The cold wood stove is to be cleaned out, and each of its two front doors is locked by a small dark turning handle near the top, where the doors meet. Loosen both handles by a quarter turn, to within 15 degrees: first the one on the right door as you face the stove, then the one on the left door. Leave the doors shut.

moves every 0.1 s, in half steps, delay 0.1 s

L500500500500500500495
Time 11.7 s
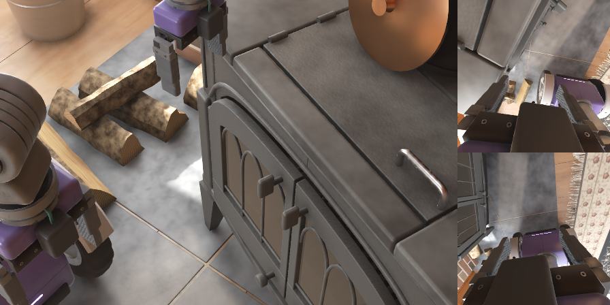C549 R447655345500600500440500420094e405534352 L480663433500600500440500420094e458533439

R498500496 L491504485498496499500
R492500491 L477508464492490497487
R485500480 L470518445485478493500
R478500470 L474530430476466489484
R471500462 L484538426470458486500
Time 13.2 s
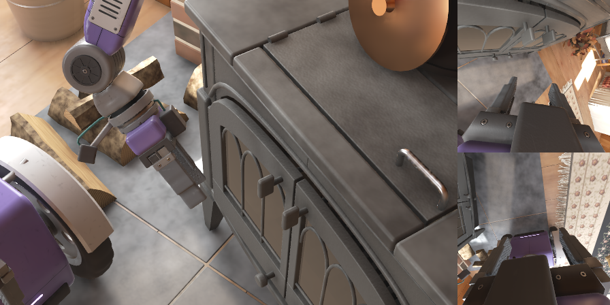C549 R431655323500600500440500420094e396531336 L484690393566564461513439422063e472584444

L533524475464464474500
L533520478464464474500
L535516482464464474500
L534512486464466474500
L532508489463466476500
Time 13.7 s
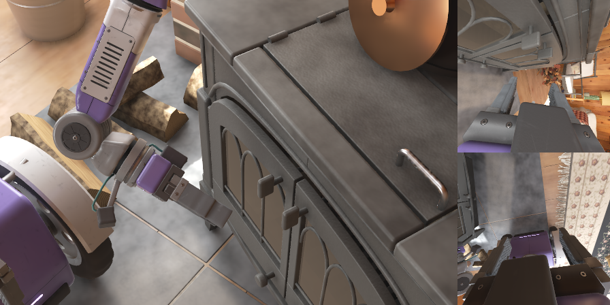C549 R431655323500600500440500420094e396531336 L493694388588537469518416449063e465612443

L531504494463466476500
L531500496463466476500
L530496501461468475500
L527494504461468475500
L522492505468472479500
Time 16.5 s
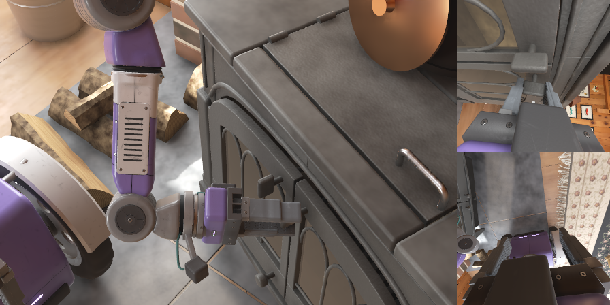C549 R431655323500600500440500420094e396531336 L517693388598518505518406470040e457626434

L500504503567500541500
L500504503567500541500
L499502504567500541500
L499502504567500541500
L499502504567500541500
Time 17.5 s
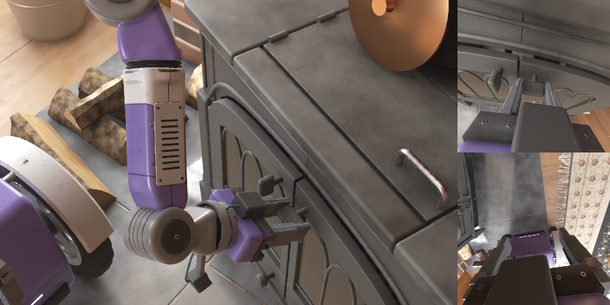C549 R431655323500600500440500420094e396531336 L516695390574550544552499414040e462613416

hold
L503498500498500499515
hold
hold
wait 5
L498502499500500500500
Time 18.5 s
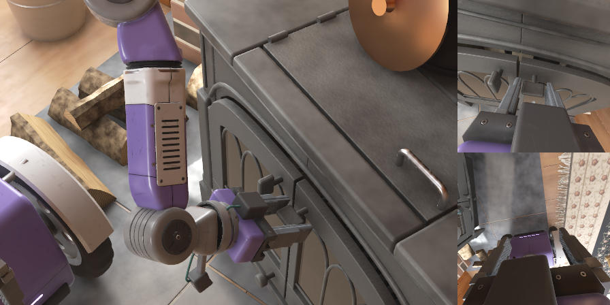C549 R431655323500600500440500420094e396531336 L517694390575550544552498414055e462612417

hold
L497498498500500500507
L485490490
L470480484500500500470
L459474480
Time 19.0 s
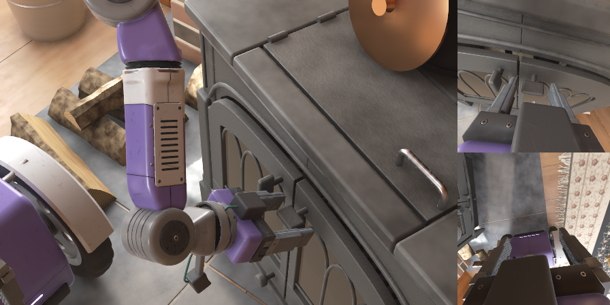C549 R431655323500600500440500420094e396531336 L514693388575550544552498414062e463611416

L453474488
L452480513
L456490539503500500500
L468500556504500501500e510502546
L483510560e507504546
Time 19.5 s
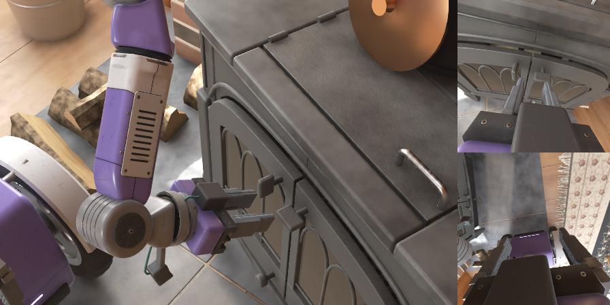C549 R431655323500600500440500420094e396531336 L502688392575550544551499414032e465608422

L507520549
L525524536
L530522524
L523516516500500500475
L512508507
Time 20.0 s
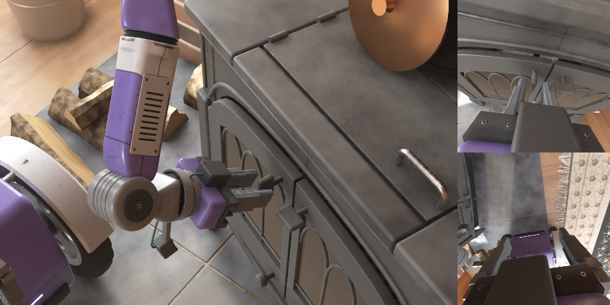C549 R431655323500600500440500420094e397530336 L506693403574550545552500414032e466609428

hold
hold
hold
hold
L501500498496500499500
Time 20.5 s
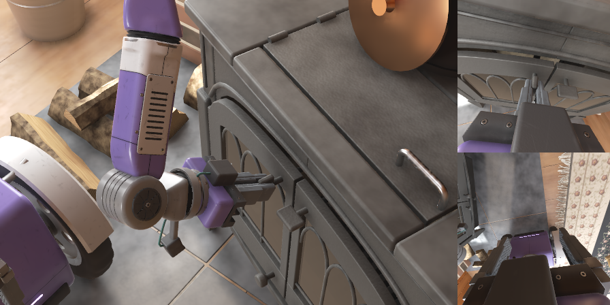C549 R431655323500600500440500420094e397530336 L507694403574550545552500414010e466609428

L501500498482500491500
L501500498465500480500
L501500498448500469500e499512550
L501500498437500463500
L501500498433500459500
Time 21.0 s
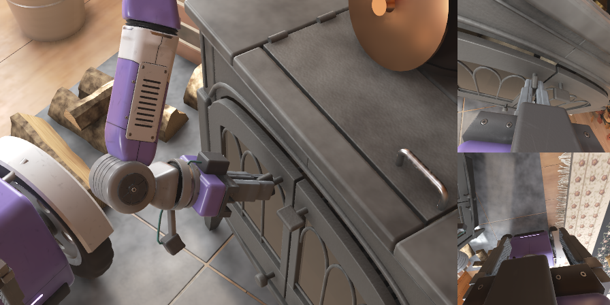C549 R431655323500600500440500420094e396531336 L507693403587543524545451426010e465612437

L501500498433500459500
L501500498433500459500
L503500500433500459500e468550531
L503498500433500459500
L503500500436500462500
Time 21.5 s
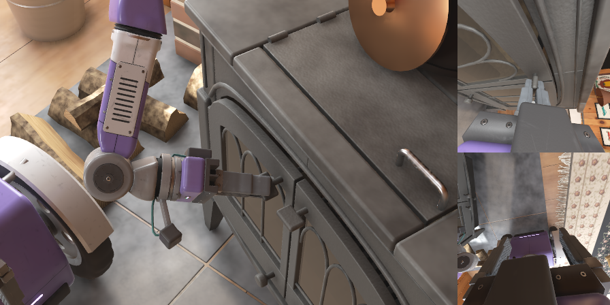C549 R431654323500600500440500420094e396531336 L507693403598518505519407469010e458624446

L502500501448500469500
L502500501462500477500
L502500501480500487500
hold
L502500501500500500500
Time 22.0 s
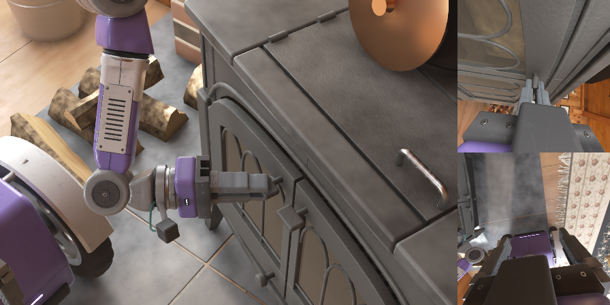C549 R431655323500600500440500420094e396531336 L507693402600501502501400499010e452632445

hold
L502500501500500500515
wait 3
L500502500
hold
L494500498500500500520
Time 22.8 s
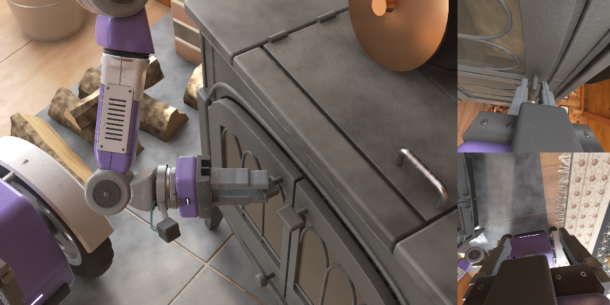C549 R431655323500600500440500420094e396531336 L507693403600501502501400499025e452632445

L478500498
L459500500500500500526
L436500500
L420500498500500500521
L417498498
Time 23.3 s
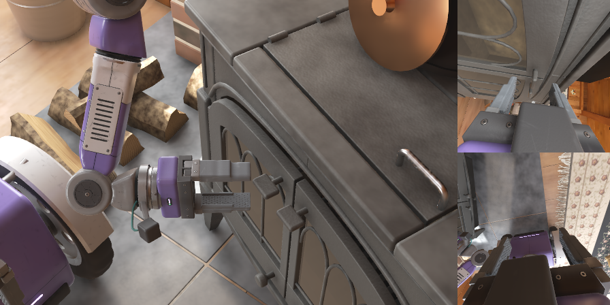C549 R431655323500600500440500420094e396531336 L496693402600501502501400499072e450634446

L426498500
L444500499
L463500499
L483500499
hold
